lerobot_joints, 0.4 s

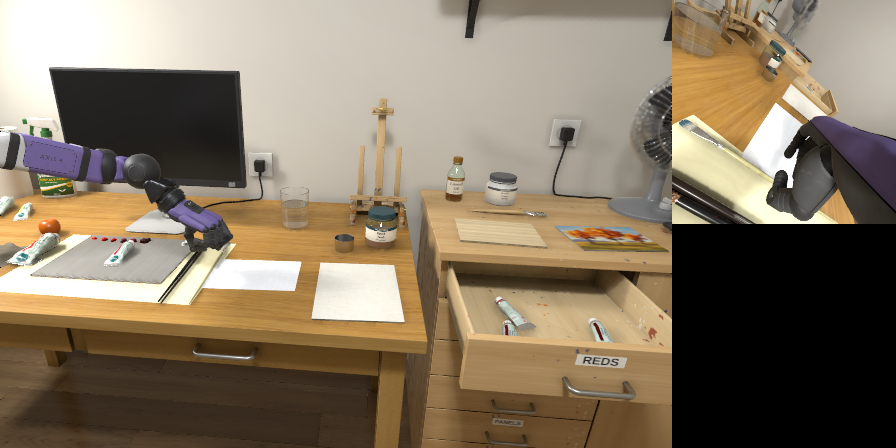R joints -62 19 58 50 -40 15, 394 373 108, 9 0 -100, 100 1 9, 5, tips 17 30 104, 18 64 105, 6 36 87, -9 31 78, -18 32 70. Torso joints 459. Base. Camera 765 -503 545, -9 93 -37, 100 10 2
{"j1.pos": -61.5, "j2.pos": 18.9, "j3.pos": 57.8, "j4.pos": 50.3, "j5.pos": -40.3, "j6.pos": 15.2, "grip.pos": 6, "thumb_x.pos": 17.2, "thumb_y.pos": 29.8, "thumb_z.pos": 103.8, "index_x.pos": 17.9, "index_y.pos": 64.4, "index_z.pos": 104.9, "middle_x.pos": 6.2, "middle_y.pos": 35.9, "middle_z.pos": 86.5, "ring_x.pos": -8.6, "ring_y.pos": 31.4, "ring_z.pos": 78.2, "little_x.pos": -18.5, "little_y.pos": 32.4, "little_z.pos": 70.4, "t1.pos": 458.5, "forward.pos": 0.0, "left.pos": 0.0, "turn_left.pos": 0.0}

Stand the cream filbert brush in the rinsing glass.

{"j1.pos": -59.5, "j2.pos": 19.7, "j3.pos": 54.4, "j4.pos": 44.5, "j5.pos": -41.0, "j6.pos": 17.7, "grip.pos": 3, "thumb_x.pos": 17.8, "thumb_y.pos": 32.0, "thumb_z.pos": 104.4, "index_x.pos": 18.5, "index_y.pos": 64.4, "index_z.pos": 105.0, "middle_x.pos": 6.3, "middle_y.pos": 36.5, "middle_z.pos": 86.5, "ring_x.pos": -8.6, "ring_y.pos": 31.4, "ring_z.pos": 77.2, "little_x.pos": -17.5, "little_y.pos": 32.4, "little_z.pos": 70.4, "t1.pos": 458.5, "forward.pos": -0.2, "left.pos": 0.0, "turn_left.pos": 0.0}
